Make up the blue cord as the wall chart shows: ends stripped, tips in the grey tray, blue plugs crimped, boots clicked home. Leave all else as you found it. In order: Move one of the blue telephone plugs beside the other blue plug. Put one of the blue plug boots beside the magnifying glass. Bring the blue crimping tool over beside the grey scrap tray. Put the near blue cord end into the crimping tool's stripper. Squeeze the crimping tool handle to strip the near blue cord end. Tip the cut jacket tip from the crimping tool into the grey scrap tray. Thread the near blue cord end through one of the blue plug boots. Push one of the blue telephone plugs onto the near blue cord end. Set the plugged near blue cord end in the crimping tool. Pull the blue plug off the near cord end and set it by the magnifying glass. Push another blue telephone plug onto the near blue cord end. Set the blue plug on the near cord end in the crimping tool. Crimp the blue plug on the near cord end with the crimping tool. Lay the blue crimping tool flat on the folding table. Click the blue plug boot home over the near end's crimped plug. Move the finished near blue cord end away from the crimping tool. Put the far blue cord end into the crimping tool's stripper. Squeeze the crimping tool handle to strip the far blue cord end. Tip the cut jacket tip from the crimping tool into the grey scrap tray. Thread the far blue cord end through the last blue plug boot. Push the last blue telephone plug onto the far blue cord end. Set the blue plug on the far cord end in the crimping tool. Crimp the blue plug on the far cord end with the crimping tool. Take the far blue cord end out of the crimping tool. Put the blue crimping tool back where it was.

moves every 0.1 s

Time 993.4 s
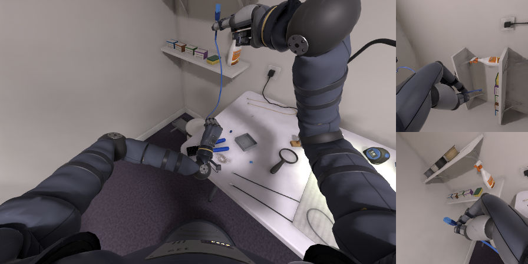C550 R513518357417526550552500586000t516540626i518552626m506545563r490544556l478542550e585572311 L512606361477512596431568475000t515459625i516446626m507456569r490459562l478460555e431588314 E502550

Lt500495498i501505498
Lt500499499i500502499m500500502r500500502l500500501
Rt502514495 Lt500503499i500497499m500500505l501502503
Lt500504500i499496500m500500505
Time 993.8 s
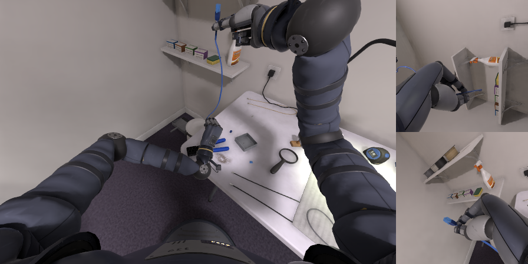C550 R513518357417526550552500586000t515540626i518552626m506545563r490544556l478542550e585572311 L512606361477512596431568475000t515461624i516446626m507457571r491459563l479460557e431588314 E502550

Lt500504500i499496500r499500502l500501503
Li500498500
L500500499r500500502
L501501498
